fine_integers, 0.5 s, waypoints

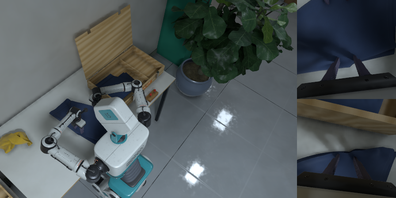R 458 -200 819, 0 0 -100, -100 -6 0, 56. L 447 15 820, 0 0 -100, -100 -5 0, 56. Base. Camera -321 504 2528, 26 -52 -82, -78 -61 13
45846,-20019,81880,-22863,21544,82,5614,44696,1504,82025,-22804,21583,-44,5561,0,0,0

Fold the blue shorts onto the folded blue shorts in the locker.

45849,-20005,81186,-22959,21648,164,5616,44710,1500,81156,-22796,21578,128,5559,-65,-6,4
